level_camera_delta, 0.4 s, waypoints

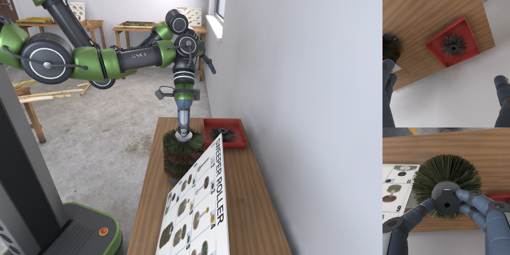R -12 390 603, 0 100 0, -3 0 100, 31, tips 0 -24 145, 12 23 146, -12 25 147. L 59 328 908, 29 93 -24, 63 0 78, 126, tips 0 84 140, 12 -83 141, -12 -83 141. Base. Camera 601, 2 54 84, 100 -3 0

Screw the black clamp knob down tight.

R499501500500441500509t500495501i500505500m500505500 L500500500t500500500i500500500m500500500 B500500500
